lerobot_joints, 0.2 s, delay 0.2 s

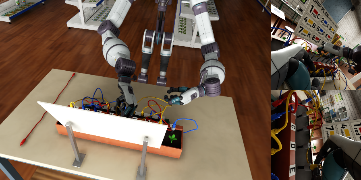R joints 69 15 -54 58 26 -45 -17, 994 -74 132, 49 -36 -80, 67 73 8, 1, tips 23 38 133, 28 64 135, 8 56 79. L joints 45 25 -18 69 99 -61 7, 805 132 159, -20 -93 -31, -98 21 1, 13, tips 24 -35 133, 26 -81 136, 9 -54 92. Torso joints 552. Base. Camera 1589 101 861, -74 -13 -66, -21 98 4
{"right_j1.pos": 69.5, "right_j2.pos": 14.6, "right_j3.pos": -53.5, "right_j4.pos": 58.5, "right_j5.pos": 25.9, "right_j6.pos": -45.3, "right_j7.pos": -17.3, "right_grip.pos": 1, "right_thumb_x.pos": 22.5, "right_thumb_y.pos": 38.2, "right_thumb_z.pos": 133.2, "right_index_x.pos": 27.9, "right_index_y.pos": 64.1, "right_index_z.pos": 135.1, "right_middle_x.pos": 8.5, "right_middle_y.pos": 55.9, "right_middle_z.pos": 78.7, "left_j1.pos": 45.3, "left_j2.pos": 24.6, "left_j3.pos": -18.2, "left_j4.pos": 68.8, "left_j5.pos": 98.8, "left_j6.pos": -60.9, "left_j7.pos": 6.6, "left_grip.pos": 11, "left_thumb_x.pos": 23.9, "left_thumb_y.pos": -34.7, "left_thumb_z.pos": 133.3, "left_index_x.pos": 25.7, "left_index_y.pos": -81.3, "left_index_z.pos": 135.7, "left_middle_x.pos": 8.8, "left_middle_y.pos": -54.1, "left_middle_z.pos": 92.4, "t1.pos": 552.1, "forward.pos": 0.0, "left.pos": 0.0, "turn_left.pos": 0.0}

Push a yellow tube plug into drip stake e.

{"right_j1.pos": 69.6, "right_j2.pos": 14.4, "right_j3.pos": -53.6, "right_j4.pos": 58.0, "right_j5.pos": 26.1, "right_j6.pos": -45.2, "right_j7.pos": -17.5, "right_grip.pos": 9, "right_thumb_x.pos": 24.3, "right_thumb_y.pos": 37.7, "right_thumb_z.pos": 133.2, "right_index_x.pos": 26.1, "right_index_y.pos": 81.2, "right_index_z.pos": 134.9, "right_middle_x.pos": 8.4, "right_middle_y.pos": 56.4, "right_middle_z.pos": 92.0, "left_j1.pos": 45.3, "left_j2.pos": 24.5, "left_j3.pos": -18.2, "left_j4.pos": 68.4, "left_j5.pos": 98.9, "left_j6.pos": -61.0, "left_j7.pos": 6.4, "left_grip.pos": 11, "left_thumb_x.pos": 24.7, "left_thumb_y.pos": -35.0, "left_thumb_z.pos": 132.6, "left_index_x.pos": 25.7, "left_index_y.pos": -82.0, "left_index_z.pos": 134.9, "left_middle_x.pos": 8.8, "left_middle_y.pos": -54.0, "left_middle_z.pos": 92.5, "t1.pos": 552.2, "forward.pos": 0.0, "left.pos": -0.1, "turn_left.pos": 0.0}
